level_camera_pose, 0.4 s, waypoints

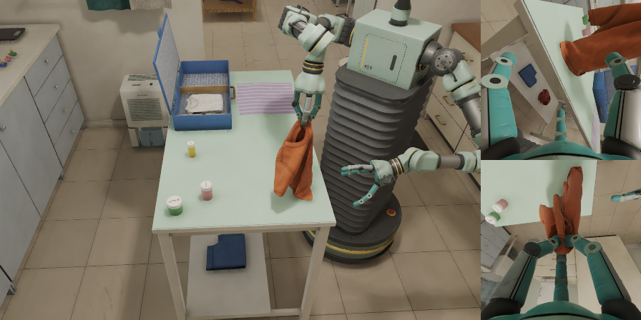R 194 700 987, -10 96 -25, 80 -7 -60, 1, tips 0 -6 148, 8 7 148, -7 5 148. L 383 969 979, -93 37 -7, -36 -92 -17, 142, tips 0 81 147, 70 -40 147, -70 -40 147. Base. Camera 1855, 0 66 75, 100 1 0
R549675497490596475580493440001t500500500i500500500m500500500 L596742495407537493464408483142t500500500i500500500m500500500 B500500500

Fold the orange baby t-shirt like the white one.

R549672497490596475580493440029t500525484i472481477m530482476 L596742495408537493464408483142t500500499m499499500
